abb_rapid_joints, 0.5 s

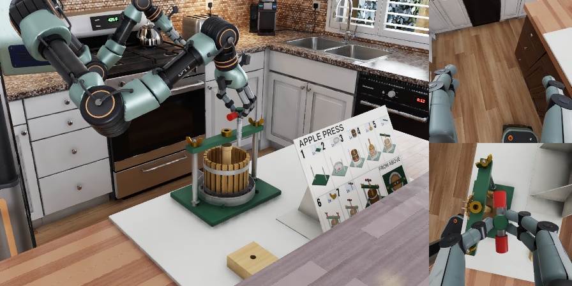R joints 27 49 99 63 -101 69, 550 -416 327, 33 22 -92, 53 -85 -1, 16, tips 0 -18 145, 12 15 146, -12 14 146. L joints 26 5 121 3 -104 92, 597 260 366, 67 3 -74, 1 -100 -3, 126, tips 0 75 145, 12 -74 147, -12 -74 147. Torso joints 927. Base. Camera 95 -1455 746, 32 85 -42, 94 -35 0
T_ROB_R: MoveAbsJ [26.9,48.7,98.6,62.6,-101.0,69.3], vmax, fine, tool0;
T_ROB_R: g_MoveTo 15.9;
T_ROB_R: Set_thumb [0.0,-18.2,144.9];
T_ROB_R: Set_index [11.5,15.1,146.2];
T_ROB_R: Set_middle [-11.5,14.5,146.2];
T_ROB_L: MoveAbsJ [26.0,5.2,120.9,3.4,-104.2,91.6], vmax, fine, tool0;
T_ROB_L: g_MoveTo 126.1;
T_ROB_L: Set_thumb [0.0,75.1,145.5];
T_ROB_L: Set_index [11.5,-74.0,146.6];
T_ROB_L: Set_middle [-11.5,-74.0,146.6];
Set_torso [926.9];
Set_base [0.0,0.0,0.0];

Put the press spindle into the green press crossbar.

T_ROB_R: MoveAbsJ [33.3,39.5,102.5,56.4,-111.0,72.3], vmax, fine, tool0;
T_ROB_R: g_MoveTo 1.1;
T_ROB_R: Set_thumb [0.0,-8.5,141.1];
T_ROB_R: Set_index [11.5,7.4,143.3];
T_ROB_R: Set_middle [-11.5,6.9,143.4];
T_ROB_L: MoveAbsJ [25.9,5.1,121.1,3.4,-104.3,91.5], vmax, fine, tool0;
T_ROB_L: Set_index [11.5,-74.1,146.5];
T_ROB_L: Set_middle [-11.5,-74.1,146.5];
